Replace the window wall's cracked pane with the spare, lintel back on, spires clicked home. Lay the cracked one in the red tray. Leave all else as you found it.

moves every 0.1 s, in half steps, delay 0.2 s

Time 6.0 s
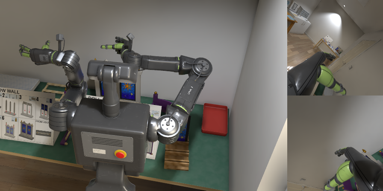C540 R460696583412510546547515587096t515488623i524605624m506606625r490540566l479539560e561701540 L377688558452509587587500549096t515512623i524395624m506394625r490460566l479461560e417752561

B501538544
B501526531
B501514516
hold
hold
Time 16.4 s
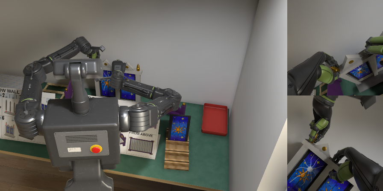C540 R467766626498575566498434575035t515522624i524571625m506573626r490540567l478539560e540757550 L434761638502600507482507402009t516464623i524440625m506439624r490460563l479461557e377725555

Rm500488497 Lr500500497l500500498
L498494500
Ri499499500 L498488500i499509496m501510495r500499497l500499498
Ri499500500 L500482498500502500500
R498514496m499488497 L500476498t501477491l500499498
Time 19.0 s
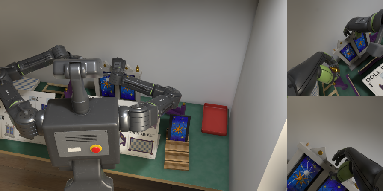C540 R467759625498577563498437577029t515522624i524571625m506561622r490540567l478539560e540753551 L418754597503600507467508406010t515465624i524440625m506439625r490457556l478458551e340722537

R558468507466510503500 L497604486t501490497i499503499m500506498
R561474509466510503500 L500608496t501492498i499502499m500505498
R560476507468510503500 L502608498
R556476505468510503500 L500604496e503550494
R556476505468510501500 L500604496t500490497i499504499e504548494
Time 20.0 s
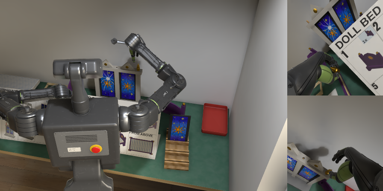C540 R494743625501599513516487598034t515522624i524571625m506572626r490540567l478539560e544734554 L415807588503600506467506406011t515465624i523440625m506439625r490457556l478458551e336748530

R500520496 L500600496e521552492
L500588496
R498500498 L500568498
L500546498
L500524498t500491497i500504499m500506498
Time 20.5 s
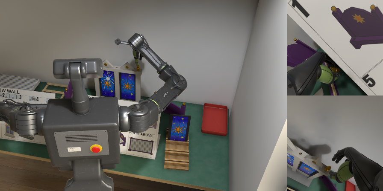C540 R498748626501600507518493598034t515522624i524571625m506572626r490540567l478539560e544735553 L415834588502600506467506406011t515465624i523440624m506439625r490457556l478458551e341762528

Lt500493498i500503499m500505498
hold
hold
hold
hold
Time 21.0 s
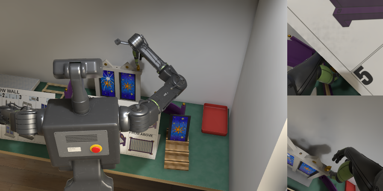C540 R497748626501600507518493598034t515522624i524571625m506572626r490540567l478539560e544735553 L415841588503600506467507406011t515466624i524440624m506439625r490457556l478458551e343766527

R500496496
R498496496
R498496496
hold
hold
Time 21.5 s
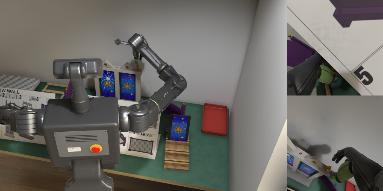C540 R497748626501600507518493598034t515522624i524571625m506572626r490540567l478539560e544735553 L415841588503600506467507406011t515466624i524440624m506439625r490457556l478458551e343766527

hold
L498500498
L498504498
L500508498
L500508498
L500508498
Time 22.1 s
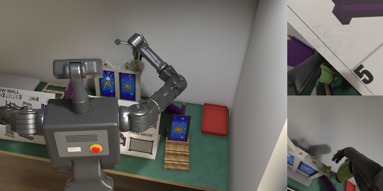C540 R497748626501600507518493598034t515522624i524571625m506572626r490540567l478539560e544735553 L415841588502600506467507406011t515466624i524440624m506439625r490457556l478458551e343766527

L500508498
L500508498
L498498498t501490497m500506498
hold
hold
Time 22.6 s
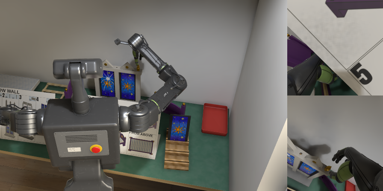C540 R497747625501600507518493598034t515522624i524571625m506572626r490540567l478539560e544735553 L415843588503600507467507406011t515466624i524440624m506439625r490457556l478458551e344768526

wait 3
Lt500494499i499502500m500504499
Lt500499500i500501500m500501500
Lt500502500i500499500m500499500
Lt500504500i500496500m500496500
Lt500507500i500493500m500493500r500501501l500500501
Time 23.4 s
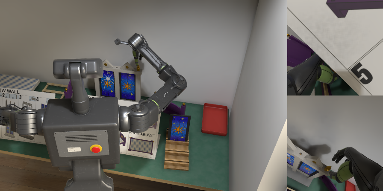C540 R497748625501600507518493598034t515522624i524571625m506572626r490540567l478539560e544735553 L415843588503600506467507406012t515466624i524440625m506439625r490457556l478458551e343767526

Lt500512500i500487500m500489500r500502504l501502503
Lt500513500i500492501m500492500l501503504
Lt500512500m500496500r500502507l500501503
Lt500509500r500501505l500501502
Lr500500504l500500502
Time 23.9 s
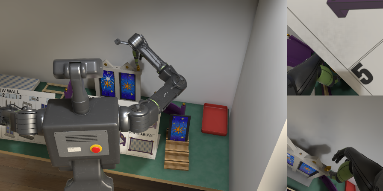C540 R497748626501600507518493598034t515522624i524571625m506572626r490540567l478539560e544735553 L415843588503600506467507406032t515476624i524428625m506428625r490459559l479460553e343767526

Lt500503500r500500502
Lr500500502l500500502
Lt500500501r500500502
Lt500499501l500500502
hold
L498490498t501498501
L498464498t501497500l501500501
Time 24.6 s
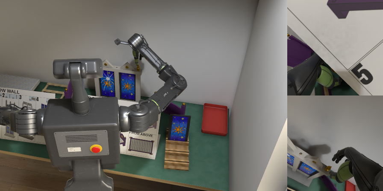C540 R497748625501600507518493598034t515522624i524571625m506572626r490540567l478539560e544735553 L415843588502600506467507406039t515482624i524428626m506428625r490460566l478461558e343767527

L500434500t500497500
L500408500
L500394498e477444512
L500388498e479440514
L498390498e483442513
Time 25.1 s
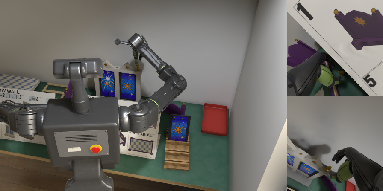C540 R497748626501600507518493598034t515522624i524571625m506572626r490540567l478539560e544735553 L415828588503600507467507406036t515479625i524428626m506428625r490460566l479461559e340762527

L500390498e485444511
L500388500e491444511
L500390498e491444509
L498388498e491442507
L500388498e493442507
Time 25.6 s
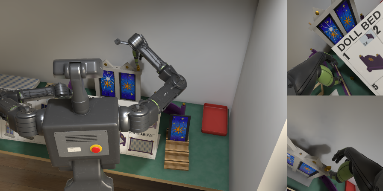C540 R497748626501600507518493598034t515522624i524571625m506572626r490540567l478539560e544735553 L415798588503600507467507406035t515479625i524428626m506428625r490460566l479461559e335747530

L502390500
L504388502502500500500
L510390505504502498500
L521396514506502497500
L534402525512500495500
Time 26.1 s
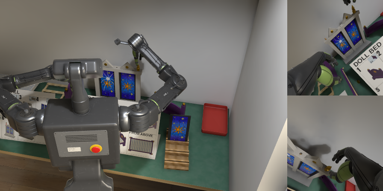C540 R497748626501600507518493598034t515522624i524571625m506572626r490540567l478539560e544735553 L415769588503600508467508406035t515479625i524428626m506428625r490460566l479461559e334732532

L551418536519502494500e539466533
L564434548523502492500e547476538
L574456554525502490500e553492541
L579472559529502488500
L581488559531502489500
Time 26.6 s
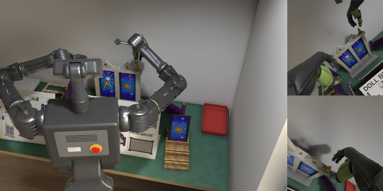C540 R497748626501600507518493598034t515522624i524571625m506572626r490540567l478539560e544735553 L428747599509597522467524409035t515479625i524428626m506428625r490460566l479461559e343722539

L583498561531502487500
L583502561531502487500
L581506561531502489500e566538528
L577514559531502489500e566546524
L568528550527502490500e561554517
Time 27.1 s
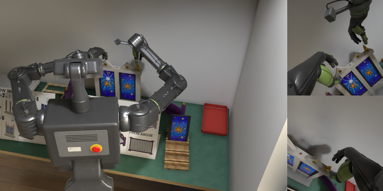C540 R497748626501600507518493598034t515522624i524571625m506572626r490540567l478539560e544735553 L451744617519586547468550420035t515479625i524428626m506428625r490460566l479461559e359727550

L540550527517502493500e540556507
L513564509508500497500e514554497
L498558500e503542494
L496544498502500498500
L496522498
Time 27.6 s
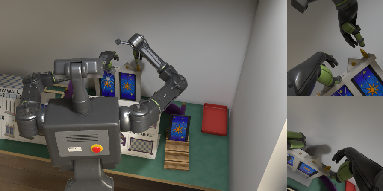C540 R498748626501600507518493598034t515522624i524571625m506572626r490540567l478539560e544735553 L463755627524577559471564429035t515479625i524428626m506428625r490460566l479461559e372739553

hold
hold
hold
hold
hold
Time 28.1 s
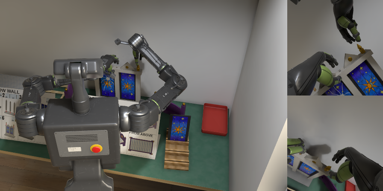C540 R498748626501600507518493598034t515522624i524571625m506572626r490540567l478539560e544735553 L463760627525576560471564429035t515479625i524428626m506428625r490460566l479461559e372744552

hold
R498518500 L498518498
R500540500 L498538498
R500544500 L498540496
R498536498 L498524496
R496530498 L498514496
R498528498 L499514494
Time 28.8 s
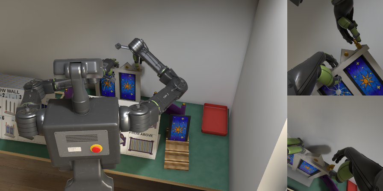C540 R498755626501600507518493598034t515522624i524571625m506572626r490540567l478539560e545739552 L463767626525577560471564429036t515479625i524428626m506427625r490460566l479461559e372748552

R498516498 Lm500503500
Li499502499
L498510500m500506499
Li499503499
Li500503499m500507499
Li500503499m500508499
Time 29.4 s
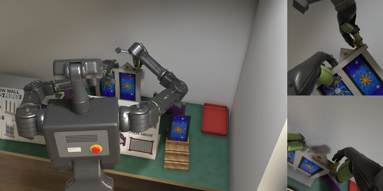C540 R498760626501600507518493598034t515522624i524571625m506572626r490540567l478539560e546742551 L463767626525575561471566430038t515479625i523427625m506424626r490460566l479461559e372750551

Rt500507500i500494500m500493500 Li500503500
R500498500t500513500i500488500m500487500 Li500503500m500509499
Rt500513500i500488500m500487500
R500498500t500505499i499497499m500497499r500500499l500500499 Li500503500m500509499
R500498500t501514495i498494497m500494496r500500497l501500498 Lm500510499
Rt503526489i498489495m500489493l501500497 Lm500510498
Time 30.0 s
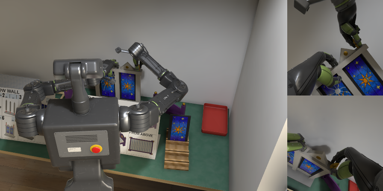C540 R498760626501600507518493598013t515532625i524561626m506561626r490540567l478539560e546742551 L463767626525575561471566430037t515479625i524428625m506426626r490460566l479461559e372750551

Rt503528488i498487495m499487494r500500497
Rt502520492i499490497m499490496r500500497l501500497 Lm500511498
Rt501519493r500500497 Lm500511498
Rr500500497l500500498 Lm500511498
Rr500500497l500500498 Lm500511497
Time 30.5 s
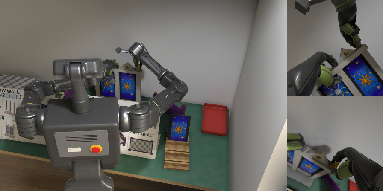C540 R498761626501600507518493598010t516536623i524560624m505560624r490540562l479539556e546742551 L463767626525575561471566431036t515479625i524429625m506426626r490460566l479461559e372750551

Lm500512497
Rr500501497l500501498 Li499501500
Lm500512497
hold
Rr500501499l500501498 Lm499512496
R498496500
Lm499512496
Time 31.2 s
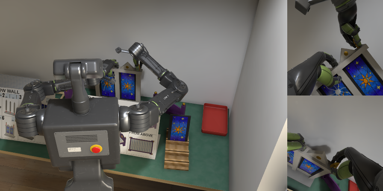C540 R498761626501600507518493598010t516535624i524560624m505560624r490541558l479541553e546742551 L463767626525575561471566431036t515479625i523429625m507427626r490460566l479461559e372750551

Rr499501499 Li501500500
R500492498t501521492i498490497
R500486498t501524489i497489496m500489495r499501499 Li501499500m499512497
R498480500t502527487i497487495m500487494r500501499
R498474500t502529486i497486494
R498478498t501525489i498487495m500488494
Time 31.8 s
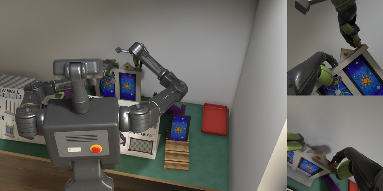C540 R498760626501600507518493598010t516535624i524560625m505560625r490542556l478541551e546742551 L463767626525575561471566431035t515479625i524429625m507428625r490460566l479461559e372750551

R498476498t501523490i498488495 Lm500512497
R496474498t501518493i498491497m501490496l500501500
R496472498r500501500
R498476498
hold
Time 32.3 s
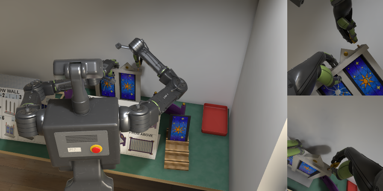C540 R498754626501600507518493598009t515536623i524559624m505560625r490543556l478542551e545739552 L463767626525575561471566431035t515479625i524428625m506428625r490460566l479461559e372750551

hold
hold
Lm500511498
R496498500
R496500500
hold
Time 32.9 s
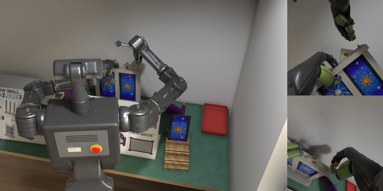C540 R498751626501600507518493598010t515535623i524560625m507561625r490543556l478542551e544737553 L463767626525575561471566431035t515479625i524428625m507428625r490460566l479461559e372750551

Lm499511498
hold
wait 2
L498498498500500500500
hold
Lm500508498
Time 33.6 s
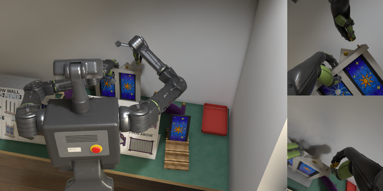C540 R498751627501600507518493598010t515535623i524560625m507561625r490543556l478542551e544738553 L463766626525575561471566431035t515479625i524428625m506429626r490460566l479461559e372750551

Lm500504499
Lm500503499
L498498498500500500500m500502499
Lm500501499
L498498498m500500499
Lm500498500
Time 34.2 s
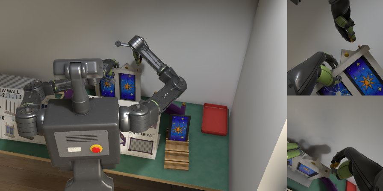C540 R498751627501600507518493598010t515535623i524560625m507561625r490543556l478542551e544737553 L463766626525574562471567431032t515479625i524428625m506434624r490460566l479461559e372750551

Lm500498501
R504498494t503517494i499492497m499491495 Lt500505500i500494500m500491501
R529498488500498500500t502513495i499494497m499492496 Lt500506500i500493500m500489501
R558498481500496500500t502511496i499495498
R585496473500494500500t501510497i499496499m500494498
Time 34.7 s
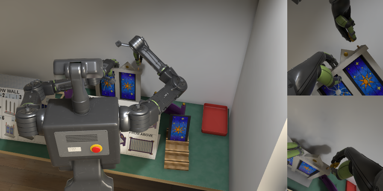C540 R499751626501600507518493598010t515535623i524560625m506561625r490543556l478542551e545738552 L463766626525575562471567431038t515481625i524426626m506428625r490460566l479461559e372750551

R601498468500494500500t501509498m500495498
R605498467500494502500t500508498i499496499
R605498467500492502500i499497499 L496496498498500500500
R603496467500492500500t500508498m500496498 L496490500494500501500
R605496467500494500500t501507498 L496484502490498503500
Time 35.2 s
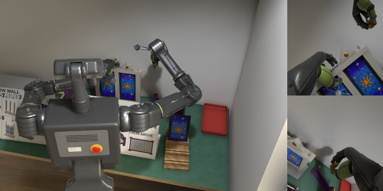C540 R524751619500600507513493599011t515534624i524560625m506560625r490543556l478542551e560738538 L463766626525575561471566431047t515484625i524421625m506422625r490460566l479461559e372750551

R605498467500494500500e544480428 L500480504484496505500
R607500467500492500500 L501480506477492506500
R607500467500492500500t500509497 L505482508471492510500
R603508467500492500500t500508498 L505488510467490511500
R601520468502492500500t500509497i499496499 L505488510465490511500
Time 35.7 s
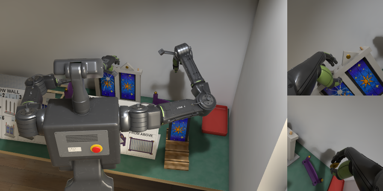C540 R553751611500600507505493600011t515534624i524560625m506560624r490543556l478542551e573735519 L463763627520584550472554421048t515484625i524421625m506422625r490460566l479461559e374742553

R597538470502492500500t501510497m500495498 L503490510465490511500
R587556471500492500500t501511496i499495498m500494498 L503490512465490509500
R570572476500492500500 L505494510465490509500e568452504
R554588483500492500500 L503494510467490509500e570448500
R537600485500492498500 L503492510471490510500e577454495
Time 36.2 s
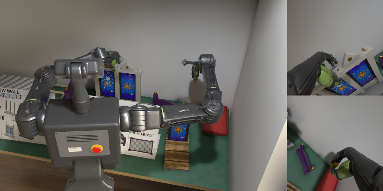C540 R579762604499600507498493600011t515535624i524560625m506561625r490543556l478542551e579730503 L465761630508597522476523406048t515484625i524421625m506422625r490460566l479461559e387731556

R519606490500492498500 L501496506477492508500e569472492
R509604493502492500500 L500492502486496505500
R500608496502492500500t500506499i499498500m500496499
R496610498500492498500t500507498i499497499 L496498498
R496608498500494498500t500506498
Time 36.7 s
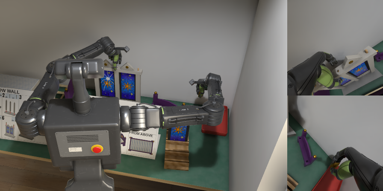C540 R586790602499600507490493599011t515535623i524560624m506561625r490543556l478542551e579731500 L466760632500600500481500402048t515484625i524421625m506422625r490460566l479461559e403721556

R496608496500494500500
R496608496500494500500i500497499m500496498
R498606496500492500500e477562534
R496600498502492498500
R496590498502494498500t501509497m500496498
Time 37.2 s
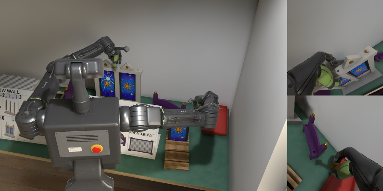C540 R586820602498600507483493598012t515534624i524560624m506560625r490543556l478542551e576743507 L465760632500600500481500402048t515484625i524421625m506422625r490460566l479461559e403721555

R496570496500496500500t501511497i499496499m500495498
R496546496t500509497i499497499m500496498
R496520498500498498500t500507498
Rt500506499
R500494498m500496499
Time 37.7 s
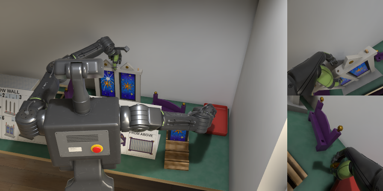C540 R586840601498600507479493598011t515535623i524560625m506561625r490543556l478542551e570758513 L465760632500600501481501402048t515484625i524421625m506422625r490460566l479461559e403721555

Ri499498500
hold
R496496498
hold
hold
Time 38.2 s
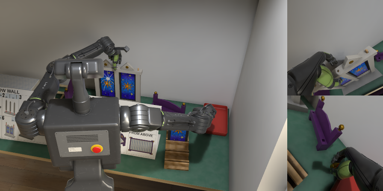C540 R586840602498600507479493597012t515534624i524561625m506561625r490543556l478542551e569759514 L465760632500600501481501402048t515484625i524421625m506422625r490460566l479461559e403721555

R498494496
R498492496 L497496494
hold
hold
L498498498
hold
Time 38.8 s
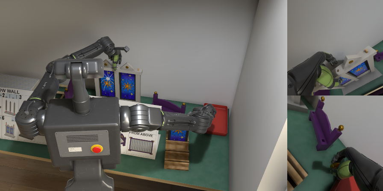C540 R586840601498600507479493597012t515534624i524561625m506561625r490543556l478542551e570758513 L465760631500600501481501402048t515484625i524421625m506422625r490460566l479461559e403721555

R498500498 L498498496
R498502498
R496506498
R496506498
R496506498
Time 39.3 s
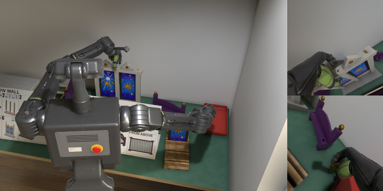C540 R586840601498600507478493597012t515534624i524561625m506561625r490543556l478542551e569759514 L465760631500600501481501402048t515484625i524421625m506422625r490460566l479461559e403721555

R498506498
R498496496t501508497i500496498
hold
R498496498
hold
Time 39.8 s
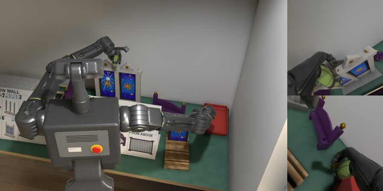C540 R586842602498600507479493597012t515534624i524561625m506561625r490543556l478542551e569760514 L465760631500600501482501402048t515484625i524421625m506422625r490460566l479461559e403721555

hold
hold
Rt500505499i499498500m500497499 L496508498
Rt500501500i500499500m500499500 L496518498
Rt500498500i500502500m500502500 L496522498
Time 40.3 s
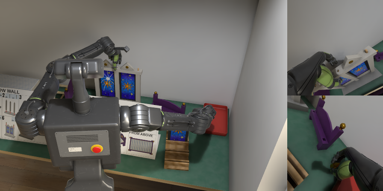C540 R586842602498600507478493597011t515534623i524560624m506561625r490543556l478542551e569760514 L465760631500600501481501402048t515484625i524421625m506422625r490460566l479461559e403721555

Rt500496500i500504500m500504500 L496518498
Rt500492500i500509500m500509500r500499501l500499501 L496510498
Rt500490500i500511500m500510500r500500503l501498505
Ri500507500m500507500r500499504l500498503
Ri499503501r500497505l501498505
